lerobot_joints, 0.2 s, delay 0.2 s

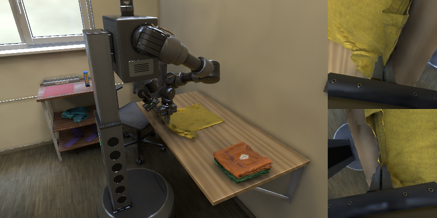R joints 64 -3 -125 114 -66 -40 -66, 240 -32 53, 3 8 -100, 100 3 4, 2. L joints 42 21 -120 118 -67 -93 -82, 258 153 25, 52 -8 -85, -85 -4 -52, 3. Torso joints 840. Base. Camera -239 -1057 723, 36 81 -45, 91 -41 -1
{"right_j1.pos": 64.0, "right_j2.pos": -3.4, "right_j3.pos": -124.8, "right_j4.pos": 113.7, "right_j5.pos": -66.0, "right_j6.pos": -40.5, "right_j7.pos": -65.7, "right_grip.pos": 2, "left_j1.pos": 42.4, "left_j2.pos": 20.5, "left_j3.pos": -120.1, "left_j4.pos": 118.0, "left_j5.pos": -67.3, "left_j6.pos": -93.0, "left_j7.pos": -82.4, "left_grip.pos": 2, "t1.pos": 840.2, "forward.pos": 0.0, "left.pos": 0.0, "turn_left.pos": 0.0}

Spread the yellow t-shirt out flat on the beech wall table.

{"right_j1.pos": 59.2, "right_j2.pos": -12.1, "right_j3.pos": -132.3, "right_j4.pos": 112.7, "right_j5.pos": -77.7, "right_j6.pos": -52.6, "right_j7.pos": -46.6, "right_grip.pos": 0, "left_j1.pos": 42.4, "left_j2.pos": 20.5, "left_j3.pos": -120.1, "left_j4.pos": 118.0, "left_j5.pos": -67.2, "left_j6.pos": -93.1, "left_j7.pos": -82.5, "left_grip.pos": 0, "t1.pos": 840.2, "forward.pos": 0.0, "left.pos": 0.0, "turn_left.pos": 0.0}
